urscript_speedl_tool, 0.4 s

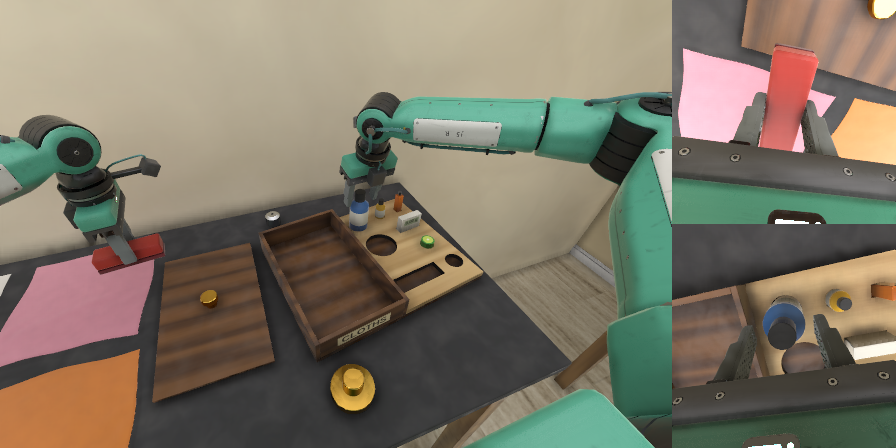R 59 414 584, -10 98 19, 90 1 44, 58. L -385 401 398, 0 100 1, 43 1 -90, 35. Base. Head -20 40. Camera 528, 0 65 76, 100 0 0

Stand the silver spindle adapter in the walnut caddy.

speedl(in_tool([0.054, -0.059, -0.101, 0.00, -0.01, 0.03]), a=5) # right
rq_move(120) # right
speedl(in_tool([0.000, 0.000, 0.000, 0.00, 0.00, 0.00]), a=5) # left
rq_move(184) # left
set_base([0.000, 0.000, 0.000])
set_head([0.00, 0.00])
